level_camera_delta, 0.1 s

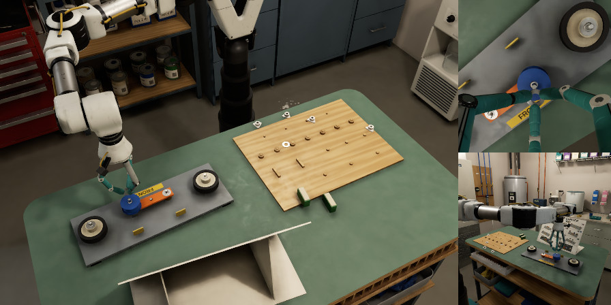R -304 951 756, 0 100 0, -76 0 65, 12, tips 0 -10 199, 12 7 200, -11 7 199. Base. Camera 1066, -2 73 68, 100 2 0

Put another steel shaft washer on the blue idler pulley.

R501516494500500500488t500510497i487492495m511493495 B500500500
